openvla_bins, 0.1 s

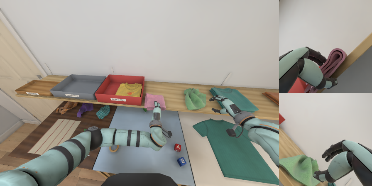R 393 63 497, -11 8 99, -11 -99 7, 36, tips 13 15 104, 18 64 105, 4 64 105. L 106 93 593, 6 -19 98, -3 98 19, 36, tips 13 -15 104, 18 -63 105, 3 -64 105. Base. Head 0 40. Camera 793, 0 -76 -65

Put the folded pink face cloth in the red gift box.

128 128 128 128 128 128 115 128 128 128 128 128 128 128 128 128 128 130 129 128 128 128 114 128 128 128 128 128 128 128 128 128 128 128 128 128 128
